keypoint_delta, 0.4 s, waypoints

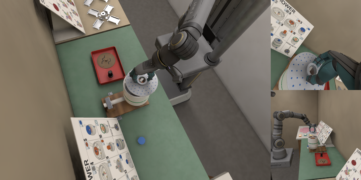R 54 546 270, 0 100 -1, -100 0 -3, 33, tips 13 14 104, 20 59 106, 5 59 105. Base. Camera 804, 5 92 38, 100 -5 0

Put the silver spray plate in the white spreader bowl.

R491537511485501500514501505t500515497i499492498m500495498 B500500500
